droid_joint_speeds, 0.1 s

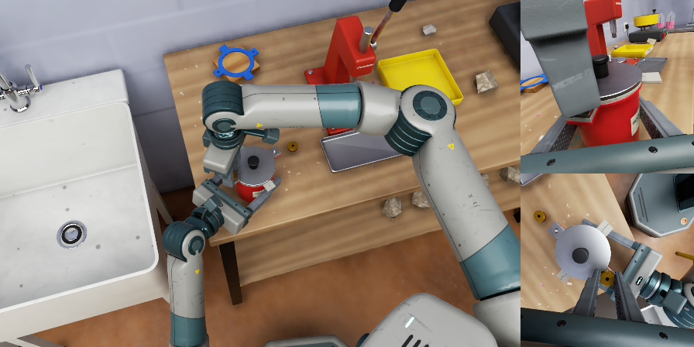R joints 93 -7 -84 82 -88 96 -155, 531 182 129, -1 0 -100, -90 43 0, 24. L joints 3 9 2 129 -127 67 -31, 577 116 43, 69 -68 -26, -70 -72 0, 89. Torso joints 699. Base. Camera 75 168 1055, 44 -5 -90, -9 -100 1

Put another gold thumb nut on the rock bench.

[0.01, 0.04, -0.02, 0.13, -0.06, -0.03, 0.00, 1.00, 0.00, 0.00, 0.00, 0.00, 0.00, 0.00, 0.00, 0.38, 0.000, 0.000, 0.000, 0.00]
